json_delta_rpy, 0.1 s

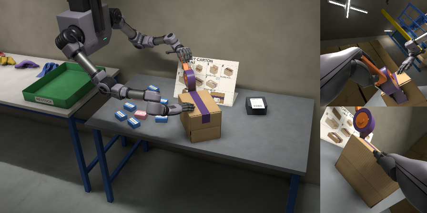R 664 -96 921, 20 34 -92, 44 81 39, 29, tips 56 104 74, 30 143 97, 5 153 102, -20 144 98, -44 122 85. L 542 243 1102, 54 -62 -57, -39 42 -82, 16, tips 14 -34 124, 22 -64 125, 5 -65 126, -12 -60 122, -31 -61 109. Base. Camera 1409 -1553 2043, -43 73 -54, 88 47 -7

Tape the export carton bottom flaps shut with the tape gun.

{"right": {"grip": 0.15}, "left": {"position": {"x": 5.3, "y": -5.3, "z": 6.0}, "rotation": {"roll": 1.8, "pitch": 1.5, "yaw": 0.3}, "grip": 0.01}}
